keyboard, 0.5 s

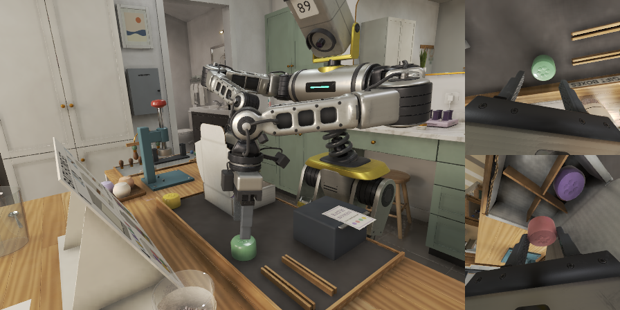R -40 248 812, -37 93 7, -19 0 -98, 53. L 2 281 509, -11 99 -2, 15 0 -99, 68. Base. Camera 363, -2 25 97, 100 6 0

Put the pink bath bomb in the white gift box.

R> a12 f15 s11 e4 x6 L> d1 f28 s1
